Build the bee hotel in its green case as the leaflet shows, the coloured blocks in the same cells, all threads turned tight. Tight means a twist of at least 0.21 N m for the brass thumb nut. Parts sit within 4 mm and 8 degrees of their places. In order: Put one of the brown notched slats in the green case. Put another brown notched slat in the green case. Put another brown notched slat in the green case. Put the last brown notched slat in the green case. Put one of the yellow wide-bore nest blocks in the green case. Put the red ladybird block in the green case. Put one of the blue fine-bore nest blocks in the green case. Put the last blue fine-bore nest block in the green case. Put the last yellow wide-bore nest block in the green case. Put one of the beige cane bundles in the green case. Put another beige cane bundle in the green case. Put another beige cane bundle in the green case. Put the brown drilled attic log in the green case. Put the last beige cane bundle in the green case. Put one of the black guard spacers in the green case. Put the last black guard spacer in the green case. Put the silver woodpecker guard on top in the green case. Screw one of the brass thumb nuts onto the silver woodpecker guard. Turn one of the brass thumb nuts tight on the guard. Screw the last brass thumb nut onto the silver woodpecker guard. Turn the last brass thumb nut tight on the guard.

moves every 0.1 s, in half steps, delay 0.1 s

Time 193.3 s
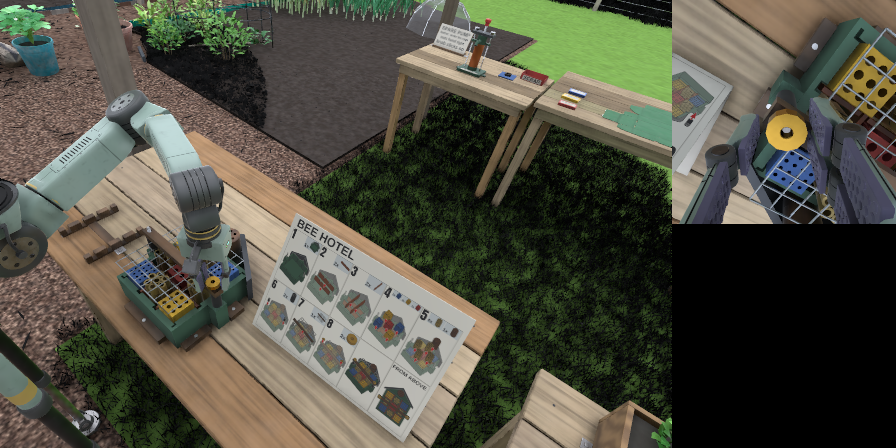C542 R447664376500600500400500498037e393613447

R499500502500384500500e502504501
R499500502500386500500e499502502
R499500502500384500500e497498500
R498500499500386500500e496494499
R498500499499386502500e502506501
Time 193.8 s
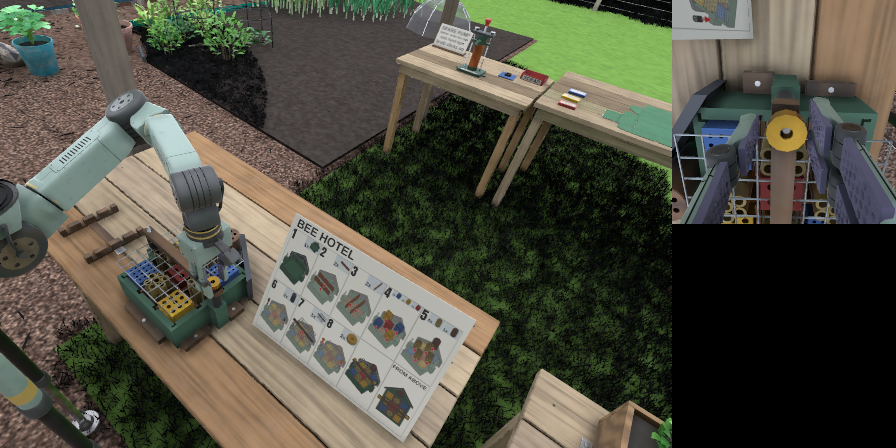C542 R447664376500600500449500414037e392613448

R499500502499386502500e497496500
R500500500500384500500e502502501
R498500499500386500500e500500500
R498500499500388500500e502504501
R500500500500384500500e503504500
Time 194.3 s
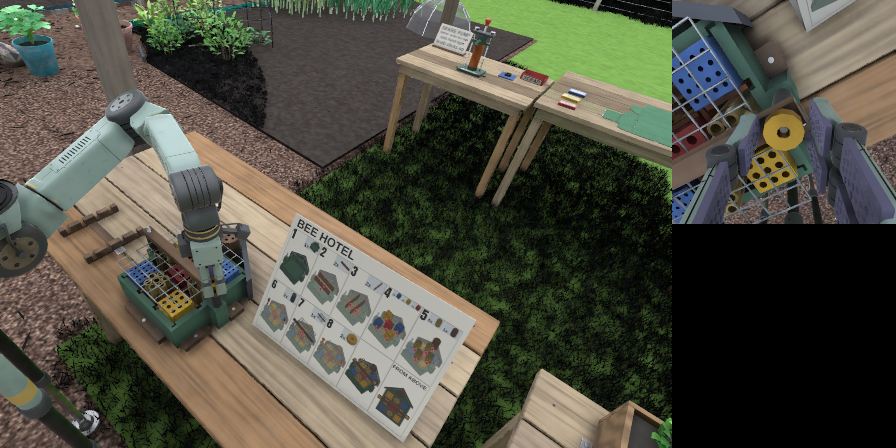C542 R447664376500600500546500411037e392613448

R498500499500386500500e501500498
R498500499499386502500e501500498
R500500500499384502500e497492498
R501500498500392500500e492478494
R500500500502430501500
